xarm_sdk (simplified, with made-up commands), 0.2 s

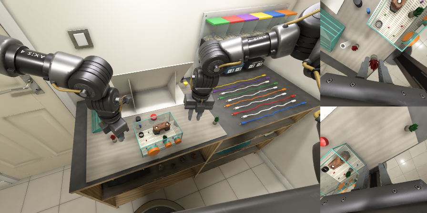R 466 -219 972, -8 2 -100, -17 -99 -1, 27. L 421 109 979, 0 1 -100, -80 -60 -1, 24. Base. Head -9 49. Camera 127 -12 1463, 65 -10 -75, -15 -99 0
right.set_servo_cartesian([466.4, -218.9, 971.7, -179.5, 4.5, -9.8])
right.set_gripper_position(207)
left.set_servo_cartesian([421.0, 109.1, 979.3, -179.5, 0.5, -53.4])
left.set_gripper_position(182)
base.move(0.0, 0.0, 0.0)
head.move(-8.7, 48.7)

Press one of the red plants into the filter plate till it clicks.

right.set_servo_cartesian([482.2, -283.4, 955.5, -179.6, 6.8, -13.8])
left.set_servo_cartesian([439.0, 47.1, 989.8, -179.9, 0.1, -49.0])
left.set_gripper_position(8)
